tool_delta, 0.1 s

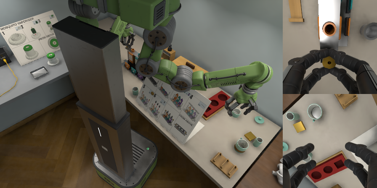R 463 802 600, 0 100 0, -99 0 -10, 56, tips 18 -36 146, 18 36 147, -18 36 147, -18 -36 146. L -108 879 1263, 0 100 0, -77 0 -64, 0, tips 19 4 145, 18 -7 145, -18 -6 146, -18 5 146. Base. Camera 1039, -1 75 66, 100 1 0

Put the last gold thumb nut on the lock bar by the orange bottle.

R500500500500500500501t500500500i500500500m500500500r500499500 L500500500500500500501t500488494i500518491m500519490r500481490 B500500500
